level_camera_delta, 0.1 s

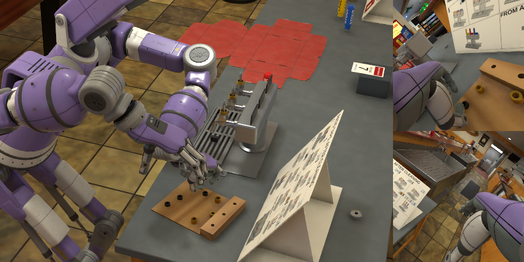R -15 787 1017, 13 99 3, 98 -12 -18, 96, tips 15 -12 123, 21 106 124, 4 106 125, -13 107 122. L 74 1182 1453, 10 99 8, -81 12 -57, 14, tips 17 -27 106, 18 -67 107, 6 -44 75, -10 -40 67. Base. Camera 1212, 2 56 83, 100 -4 0

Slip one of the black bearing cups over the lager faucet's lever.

R500500500 L501521500499500500501t500500500i500500500m500500500r500500500
